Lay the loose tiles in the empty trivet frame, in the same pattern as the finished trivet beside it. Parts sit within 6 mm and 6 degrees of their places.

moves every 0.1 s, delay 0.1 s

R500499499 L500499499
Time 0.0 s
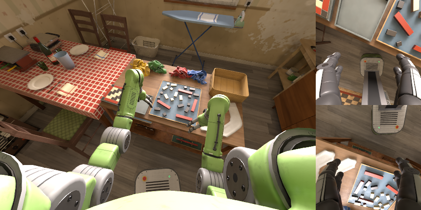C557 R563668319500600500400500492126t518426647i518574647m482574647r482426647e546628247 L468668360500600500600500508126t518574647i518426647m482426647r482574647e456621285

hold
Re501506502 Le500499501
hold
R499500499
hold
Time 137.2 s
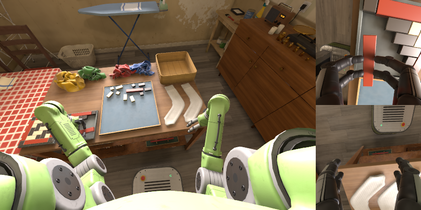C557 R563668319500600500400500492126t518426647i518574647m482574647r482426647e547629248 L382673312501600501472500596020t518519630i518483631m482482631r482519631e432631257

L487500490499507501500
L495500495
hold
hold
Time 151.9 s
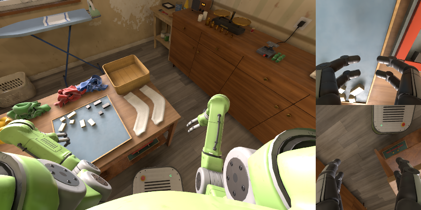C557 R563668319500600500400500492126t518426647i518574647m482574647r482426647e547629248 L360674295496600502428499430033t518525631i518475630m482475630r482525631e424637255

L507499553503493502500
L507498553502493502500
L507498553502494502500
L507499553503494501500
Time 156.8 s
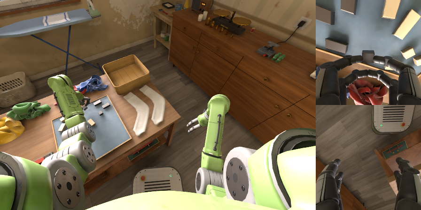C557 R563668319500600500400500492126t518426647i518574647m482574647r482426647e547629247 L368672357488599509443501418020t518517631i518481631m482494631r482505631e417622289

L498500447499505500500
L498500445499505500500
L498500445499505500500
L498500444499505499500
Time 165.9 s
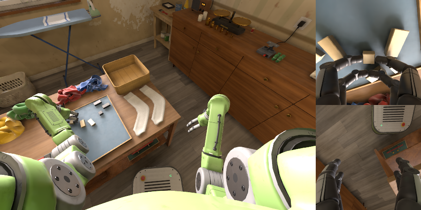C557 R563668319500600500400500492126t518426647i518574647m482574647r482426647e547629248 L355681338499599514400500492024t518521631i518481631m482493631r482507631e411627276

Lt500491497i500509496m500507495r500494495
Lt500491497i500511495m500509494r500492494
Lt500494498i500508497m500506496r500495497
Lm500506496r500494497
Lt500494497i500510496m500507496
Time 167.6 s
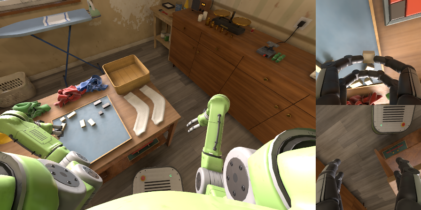C557 R563668319500600500400500492126t518426647i518574647m482574647r482426647e547629248 L347672306495599514406500467020t518518631i518482631m482495630r482506629e414632261

L489500449500491500500
L489500449500491500500
L490500452499490500500
L492500459499490500500
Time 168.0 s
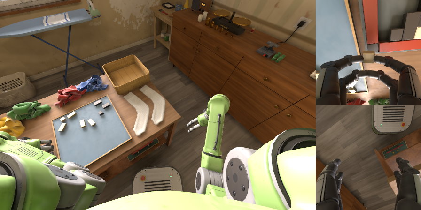C557 R563668319500600500400500492126t518426647i518574647m482574647r482426647e547629248 L343672284493599513411500454020t518518631i518482631m482495630r482506629e416634253

L495501470499492500500
L496501481499495500500
L498500490500497500500
hold
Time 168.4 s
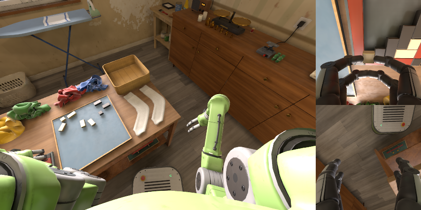C557 R563668319500600500400500492126t518426647i518574647m482574647r482426647e547629248 L340673273492599512416500446020t518518631i518482631m482495630r482506629e416635248

L501499498
L501499499499500500500
hold
hold
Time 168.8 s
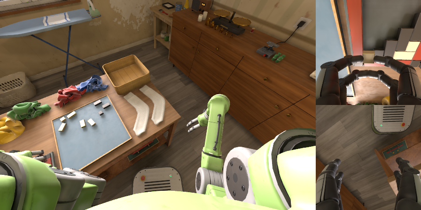C557 R563668319500600500400500492126t518426647i518574647m482574647r482426647e547629248 L340673273492599512417500445020t518518631i518482631m482495630r482506629e416635248

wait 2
L500501500
L500503500
L501506500
L501507499
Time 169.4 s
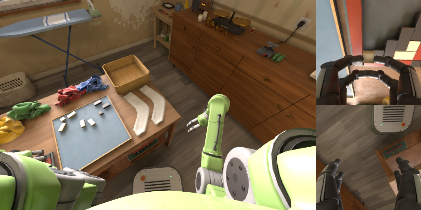C557 R563668319500600500400500492126t518426647i518574647m482574647r482426647e547629248 L340673273492599511417500445020t518518631i518482631m482495630r482506629e416635248

L501507499
L501506499
L501504500
Lt500494497i500508496m500506496r500494497
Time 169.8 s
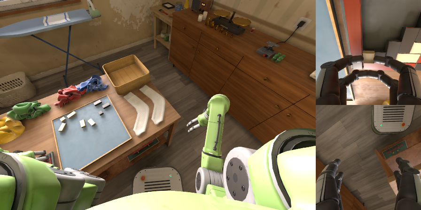C557 R563668319500600500400500492126t518426647i518574647m482574647r482426647e547629248 L340677273492599511417500445020t518518631i518482631m482495630r482506629e417636248

L500500500t500498499i500503499m500502499r500498499
Lt500501500i500499500m500499500r500501500
L501500500t500502500m500499500
Lt500503500i500497500m500498500r500502500
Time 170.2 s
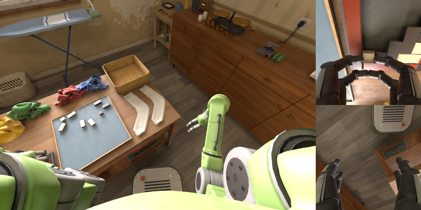C557 R563668319500600500400500492126t518426647i518574647m482574647r482426647e547629248 L340677273492599511417500445020t518518631i518482631m482493630r482507630e417636248

Lt500505500i500494500m500491500r500509500
Lt500507501i500491500m500485500r500515501
Lt500503500i500495500
Lt500500499i500499499m500491500
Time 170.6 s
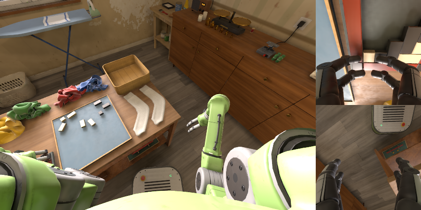C557 R563668319500600500400500492126t518426647i518574647m482574647r482426647e547629248 L340678273492599511417500445033t518524631i518475631m482483630r482517630e417636248

Li500503499
Li500503500
L501498499t500501500i500501500m500498500r500502499
L501493499i500499500m500498500r500503499
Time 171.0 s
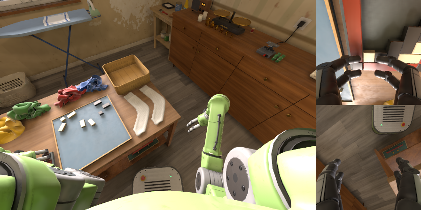C557 R563668319500600500400500492126t518426647i518574647m482574647r482426647e547629248 L340678273492599511417500445031t518523630i518477631m482477630r482522631e417636248

L501489500500501500500
L501490506500505500500r500502500
L502493513500510500500i500499500
L503496522499514499500
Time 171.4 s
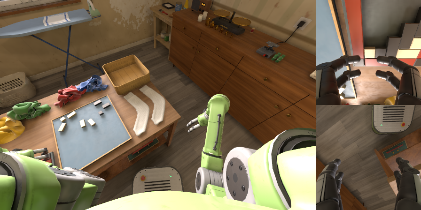C557 R563668319500600500400500492126t518426647i518574647m482574647r482426647e547629248 L340674276493599512413500451033t518525630i518475631m482475630r482525630e415635249

L504498530498517499500
L505499537498519499500
L506499541498520499500
L506499542498520500500
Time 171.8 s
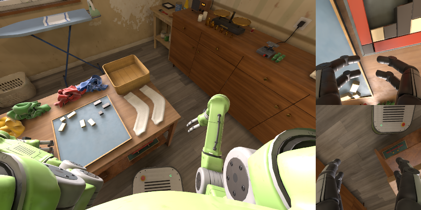C557 R563668319500600500400500492126t518426647i518574647m482574647r482426647e547629248 L342674289497599510404500473034t518525630i518475631m482475630r482525630e413633254

L506499542499519500500
L507499542499519500500
L507498542499519500500
L506498542499519501500
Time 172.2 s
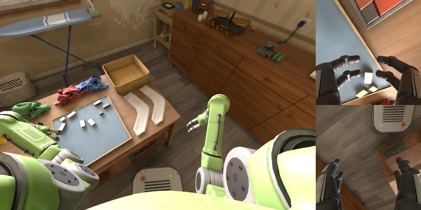C557 R563668319500600500400500492126t518426647i518574647m482574647r482426647e547629248 L344674307501600507400500502034t518525630i518475631m482475630r482525630e409628263

L506498542499519501500
L506498542499519501500
L507499542498519501500
L506499541498519501500
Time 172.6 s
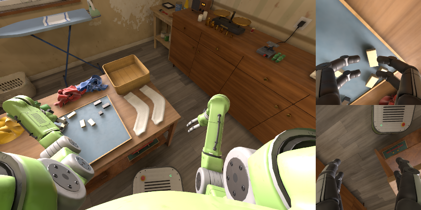C557 R563668319500600500400500492126t518426647i518574647m482574647r482426647e547629248 L346674326502600504405501530034t518525630i518475631m482475630r482525630e405622274

L506500541499519501500
L505503536500518501500
L505506528500517502500
L504506519500513502500
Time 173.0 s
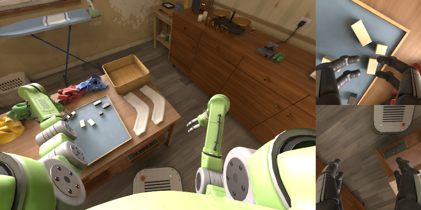C557 R563668319500600500400500492126t518426647i518574647m482574647r482426647e547629247 L348675342502600501417501555034t518525630i518475631m482475630r482525630e402613286

L502504511500509501500
L501501504
L501500500
hold
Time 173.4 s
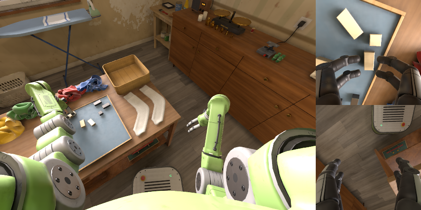C557 R563668319500600500400500492126t518426647i518574647m482574647r482426647e547629247 L349677346501600500423501564034t518525630i518475631m482475630r482525630e401609290

hold
hold
L500504500500500501500
L500508500t500498500i500502500m500502500r500498500
L501509500i500503499m500503499
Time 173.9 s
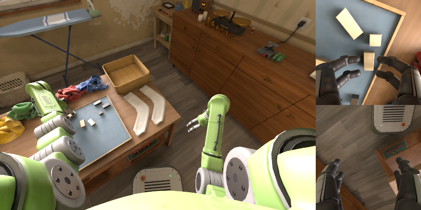C557 R563668319500600500400500492126t518426647i518574647m482574647r482426647e547629247 L349678347500600500423500564034t518525630i518475631m482475630r482525630e401609290

L501507499t500498500i500502500m500502500
L501504499t500496500i500505500m500505500r500496500
L501501499r500496500
Lt500497500i500505500m500505500r500496500
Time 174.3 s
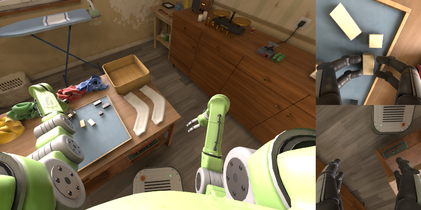C557 R563668319500600500400500492126t518426647i518574647m482574647r482426647e547629247 L349682347500600500423500564028t518522630i518478630m482478630r482523630e401609291

Lt500497500i500505500m500505500r500496500
Lt500502500i500502500m500505500r500496500
Lt500501499m500501499r500499499
L501499499t500499499i500504498m500504498r500496498
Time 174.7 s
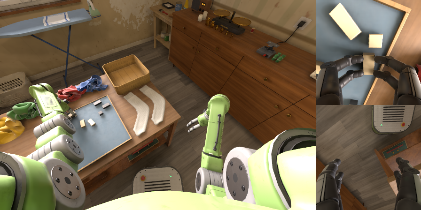C557 R563668319500600500400500492126t518426647i518574647m482574647r482426647e547629247 L349682347500600500423500564021t518519631i518482631m482483631r482519630e401609291

L501493499t500497499i500505498
L501485498t500496499i500505498m500506498r500494498
L500479491501502500500i500506497m500506497r500493497
L500478481500503500500t500496498i500507497m500507497r500492497
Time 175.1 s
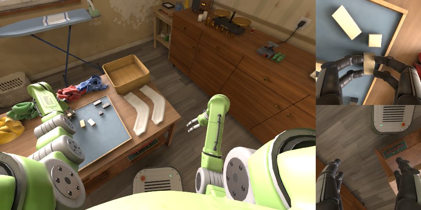C557 R563668319500600500400500492126t518426647i518574647m482574647r482426647e547629247 L349679347500600500423500564020t518519630i518483630m482483630r482519630e402610290

L499484468500504500500i500508496m500508496
L498492457500504500500t500495498i500509496m500509496r500491496
L498498448499505500500t500494497m500510495r500490495
L497499444499505500500
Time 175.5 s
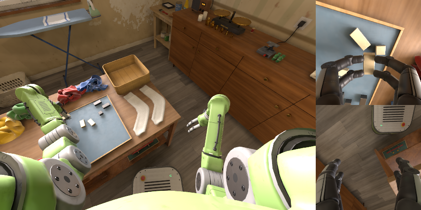C557 R563668319500600500400500492126t518426647i518574647m482574647r482426647e547629247 L348673335499600501427499568020t518519630i518483630m482483630r482519630e404617281

L497499443499505499500
L497500442499505499500
L497500442499505499500
L497500442499505500500
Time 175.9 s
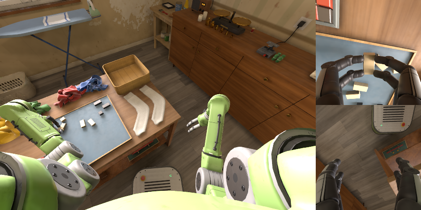C557 R563668319500600500400500492126t518426647i518574647m482574647r482426647e547629248 L346672311499600501432499573020t518519630i518483630m482483630r482519630e409625267

L497499442499505500500
L497500441499505499500
L497500441499505499500
L497500443499505500500
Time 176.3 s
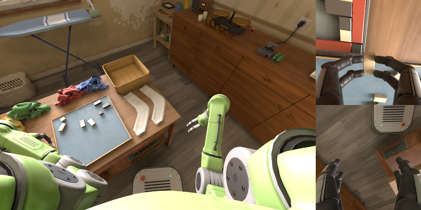C557 R563668319500600500400500492126t518426647i518574647m482574647r482426647e547629248 L345672287499600501438499578020t518519630i518483630m482483630r482519630e414628256

L497501451499505500500
L498501459499504500500
L499501471499503500500
L500501482500502500500
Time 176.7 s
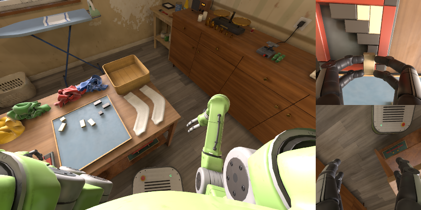C557 R563668319500600500400500492126t518426647i518574647m482574647r482426647e547629248 L343673266499600501443499582020t518519630i518483630m482483630r482519630e417628248

L500500492
L500499497499501500500
hold
L501499500
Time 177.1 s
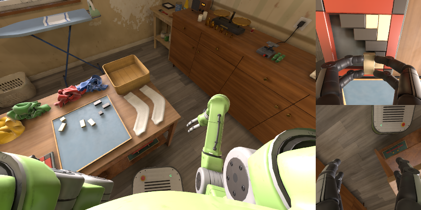C557 R563668319500600500400500492126t518426647i518574647m482574647r482426647e547629248 L343673261500600500445499584020t518519630i518483630m482483630r482519630e417629246

hold
hold
hold
L501501500
L502504500500499500500
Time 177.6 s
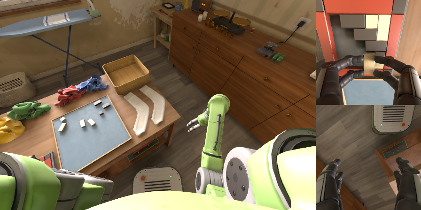C557 R563668319500600500400500492126t518426647i518574647m482574647r482426647e547629248 L343673261500600500445500584020t518519630i518483630m482483630r482519630e417628247

L501506500
L501507499
L501507499
L501506500
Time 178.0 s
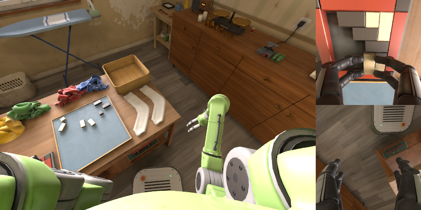C557 R563668319500600500400500492126t518426647i518574647m482574647r482426647e547629248 L344677261500600500444500583020t518519630i518483630m482483630r482519630e418630247

L499503501
L499501502t500495497i500507497m500507497r500492497
Lt500498499i500502499m500502499r500497499
Lt500501500i500499500m500499500r500501500
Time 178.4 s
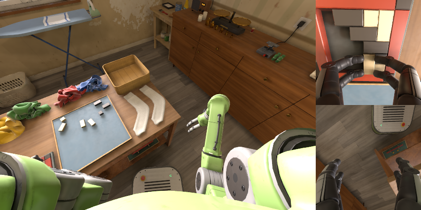C557 R563668319500600500400500492126t518426647i518574647m482574647r482426647e547629248 L343678262500600500445500583020t518519630i518483630m482483631r482519630e417630247

L500499499t500502500r500502500
Lt500503500i500498500m500498500r500503500
L501500499t500503500i500494500m500495500r500504500
Li500495500m500495500r500502500
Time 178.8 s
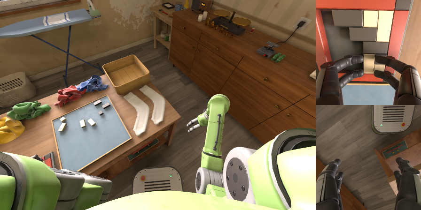C557 R563668319500600500400500492126t518426647i518574647m482574647r482426647e547629248 L343678262500600500445500583025t518522630i518481631m482481631r482522631e417630247

hold
hold
L501493499t500501500i500498500m500498500r500502500
L501488501t500502500i500498500m500498500
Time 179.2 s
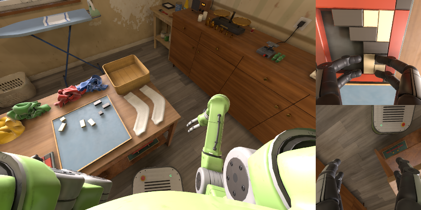C557 R563668319500600500400500492126t518426647i518574647m482574647r482426647e547629248 L343678262500600500445500583030t518523630i518477631m482477631r482523631e417630247

L501488506501496500500i500498500m500498500r500502500
L501491514500491500500
L500494525500486500500
L501498534500483500500
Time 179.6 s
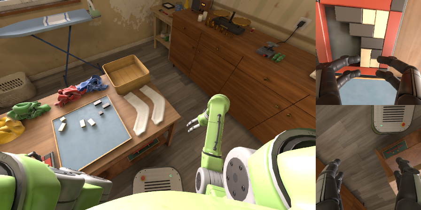C557 R563668319500600500400500492126t518426647i518574647m482574647r482426647e547629248 L343674267499600500437500578033t518525630i518475631m482475631r482525631e416629248

L501500542500482500500
L501499546500482500500
L501498547501482500500
L501499547501482500500
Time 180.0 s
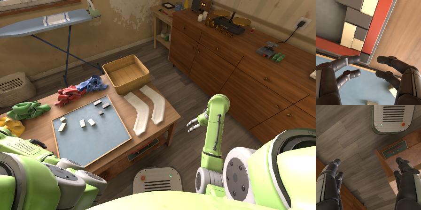C557 R563668319500600500400500492126t518426647i518574647m482574647r482426647e547629248 L343674285500600499419500559034t518525630i518475631m482475631r482525631e413628255

L501499547501482501500
L501499547501481501500
L501499547501481500500
L501500545501482500500
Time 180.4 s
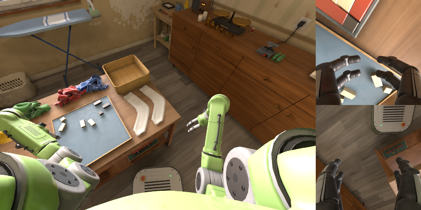C557 R563668319500600500400500492126t518426647i518574647m482574647r482426647e547629248 L343674306500600499406500534034t518525630i518475631m482475631r482525631e408626264

L501503540501483501500
L501506532501484501500
L501506521501487501500
L501505512501491501500
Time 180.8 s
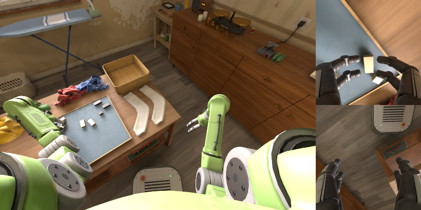C557 R563668319500600500400500492126t518426647i518574647m482574647r482426647e547629248 L343676322500600499401500510034t518525630i518475631m482475631r482525631e404622274

L501503505
L501500501501499500500
hold
hold
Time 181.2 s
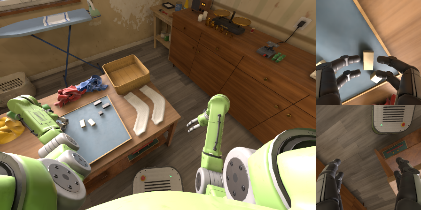C557 R563668319500600500400500492126t518426647i518574647m482574647r482426647e547629248 L343678324500600500400500504034t518525630i518475631m482475631r482525631e403621276

hold
L501503498
L501507498500499500500t500499500
L501509498t500496500i500504499m500504499r500496499
L501507499t500497500i500502500m500502500r500498500
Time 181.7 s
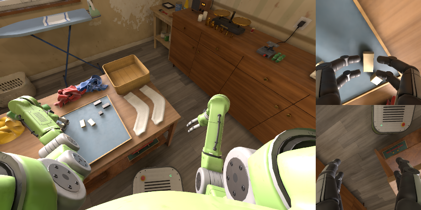C557 R563668319500600500400500492126t518426647i518574647m482574647r482426647e547629248 L343679324500600500400500504034t518525630i518475631m482475631r482525631e403622276

L501504499t500496500i500505500m500505500r500495500
L501501500t500497500i500505500m500505500r500495500
Li500505500m500505500r500495500
Lt500498500i500505500m500505500r500495500
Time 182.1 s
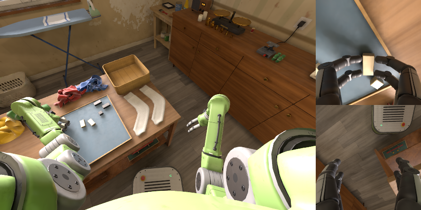C557 R563668319500600500400500492126t518426647i518574647m482574647r482426647e547629248 L343682324500600500400500504024t518520630i518480630m482480630r482520630e404622276

Lt500502500i500501500m500501500r500499500
Lt500499499i500504498m500504498r500496498
L501499499i500504497m500505497r500495497
L501492499t500498499i500504498
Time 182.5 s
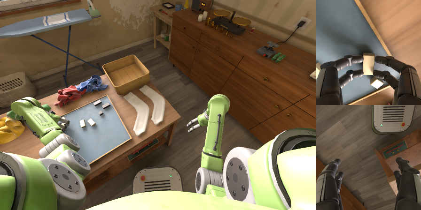C557 R563668319500600500400500492126t518426647i518574647m482574647r482426647e547629248 L343682324500600500400500504022t518520630i518482630m482482631r482518631e403622276

L501485498500501500500i500504498
L501479491500505500500t500498499i500505498m500505498r500494497
L501478482500509500500t500497498i500506497m500506497r500493496
L500484470500513500500m500507497r500492496
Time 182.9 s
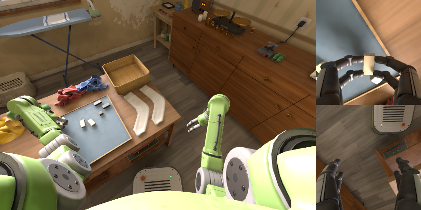C557 R563668319500600500400500492126t518426647i518574647m482574647r482426647e547629247 L343677322500600500400500507021t518519630i518483630m482482630r482519631e404622275

L500492459500517500500t500496498i500507497m500508496r500491496
L500497450500518499500
L499499445499518499500
L499500444499518500500
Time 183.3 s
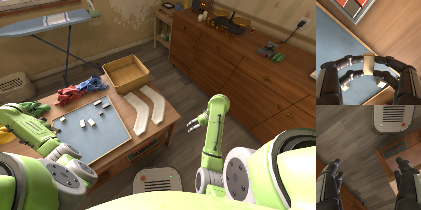C557 R563668319500600500400500492126t518426647i518574647m482574647r482426647e547629248 L343672307500600501404499529020t518519630i518483630m482482630r482519630e407625266

L500499444499519500500i500508496
L500499443499519500500
L500500443499518499500
L499500443499518500500
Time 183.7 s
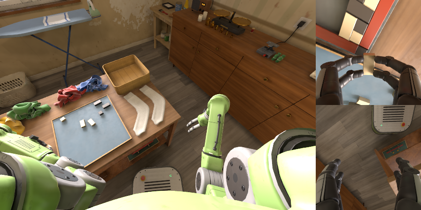C557 R563668319500600500400500492126t518426647i518574647m482574647r482426647e547629248 L342672283499600501416499554020t518519630i518483630m482482630r482519630e412628255

L499500445499518500500
L500500452499517500500
L500501460499516500500
L500501472500513500500
